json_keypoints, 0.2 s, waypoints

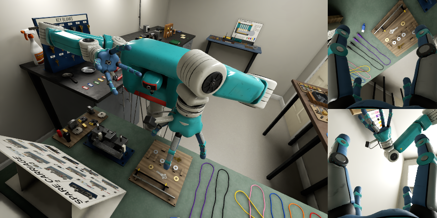R 432 46 439, 36 93 3, -36 11 93, 126, tips 0 -73 123, 72 0 123, 0 72 123, -72 0 123. L 514 289 333, 0 0 -100, 0 -100 0, 126, tips 0 73 123, 73 0 123, 0 -73 123, -73 0 123. Base. Camera 777 318 661, -73 -24 -64, -41 90 14
{"right": {"points": [388.2, -65.9, 435.0, 458.1, 37.9, 371.1, 405.2, 53.9, 506.4], "thumb": [0.0, -72.6, 123.2], "index": [72.4, 0.0, 123.3], "middle": [0.0, 72.5, 123.2], "ring": [-72.4, 0.0, 123.3]}, "left": {"points": [514.1, 288.9, 452.6, 513.9, 215.7, 332.7, 514.0, 361.8, 332.5], "thumb": [0.0, 72.7, 123.1], "index": [72.8, 0.0, 123.1], "middle": [0.0, -72.8, 123.1], "ring": [-72.8, 0.0, 123.1]}, "base": [0.0, 0.0, 0.000]}

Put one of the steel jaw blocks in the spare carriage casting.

{"right": {"points": [360.6, -69.9, 416.9, 407.5, 45.6, 352.0, 341.3, 53.1, 482.1], "thumb": [0.0, -72.5, 123.2], "index": [72.3, 0.0, 123.3], "middle": [0.0, 72.3, 123.3], "ring": [-72.3, 0.0, 123.3]}, "left": {"points": [514.2, 289.2, 452.4, 514.1, 216.0, 332.5, 514.1, 362.1, 332.3]}, "base": [-0.1, 0.0, 0.000]}
